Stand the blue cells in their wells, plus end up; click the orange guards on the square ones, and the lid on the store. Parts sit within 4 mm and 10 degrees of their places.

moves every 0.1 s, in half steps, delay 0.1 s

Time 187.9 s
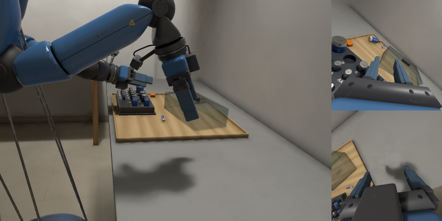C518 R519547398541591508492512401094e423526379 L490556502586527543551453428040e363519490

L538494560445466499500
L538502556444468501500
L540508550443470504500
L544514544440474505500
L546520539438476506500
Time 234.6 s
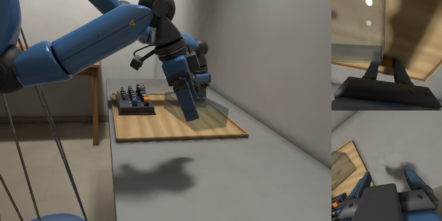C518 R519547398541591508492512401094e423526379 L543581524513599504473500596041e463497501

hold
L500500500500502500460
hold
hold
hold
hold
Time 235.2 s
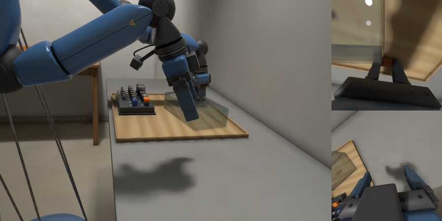C518 R519547398541591508492512401094e423526379 L543582524513599504474500597030e463497502

hold
L500490500
L500472500
L496452495
L489436489
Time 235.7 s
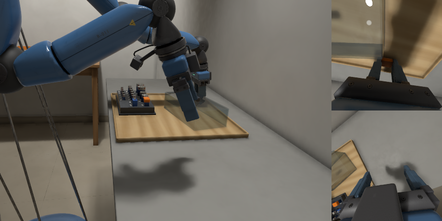C518 R519547398541591508492512401094e423526379 L543577524513599504474500597030e462499501

L483438485501500502500
L480450482502500504500
L478464479502498504500
L476472478
L468476474503500501500
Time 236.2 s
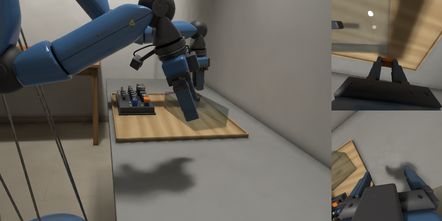C518 R519547398541591508492512401094e423526379 L538564519512599505473499596030e455506498

L454480467
L436486459501502502500
L417494452501504502500
L406500450501504502500
L400504451499504503500
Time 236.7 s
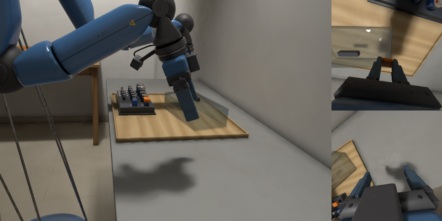C518 R519547398541591508492512401094e423526379 L522560508511599506475497597030e440516492

L398508453498504501500
L400510452497504499500
L400510452
L396510452497502499500
L401510454
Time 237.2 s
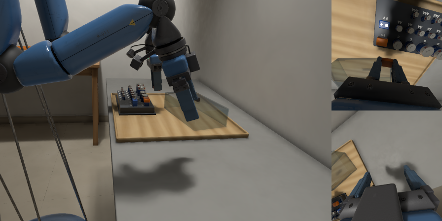C518 R519547398541591508492512401094e423526379 L494562495512599505478498597030e413525485

L413512458497502499500
L438516469
L467522483
L488520492
hold
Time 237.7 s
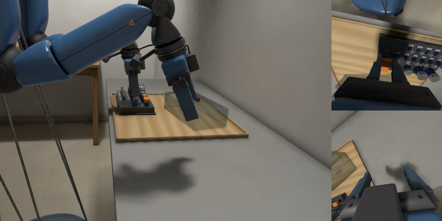C518 R519547398541591508492512401094e423526379 L476566486513599503479500598030e391526484

L500502500
L500500500499500498500
hold
hold
hold
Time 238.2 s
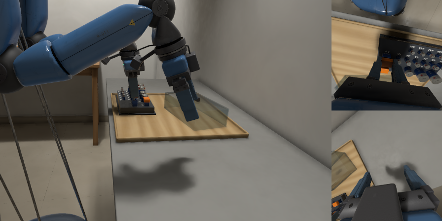C518 R519547398541591508492512401094e423526379 L476567486514599503479500598030e390526484

hold
L498504501498500494500
L494508500495500489500
L494510500495500487500
L496508500495500489500
L499506498
